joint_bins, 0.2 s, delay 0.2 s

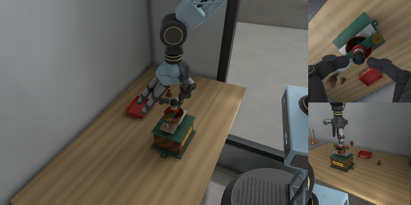R joints -2 15 14 120 -5 46 -21, 574 128 224, 0 0 -100, 77 64 0, 35, tips 0 -33 158, 30 125 157, 0 25 160, -30 125 157. Torso joints 481. Camera 366 763 767, 32 -70 -63, -93 -37 -6

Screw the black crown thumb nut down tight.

138 129 140 128 123 128 65 35 128 129 128 128 128 128 128 126 128 128 128 128 128
